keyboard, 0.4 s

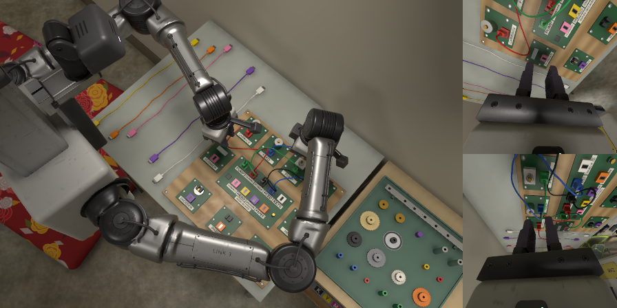R 197 1008 395, -15 99 8, -47 0 -88, 21. L -8 1009 423, 16 98 -8, -47 0 -88, 25. Base. Camera 1185, 1 94 35, 100 -1 0

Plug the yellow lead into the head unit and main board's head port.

R> a51 r21 w72 k4 q11 l10 z4 L> a60 r8 w18 i4 q11 j10
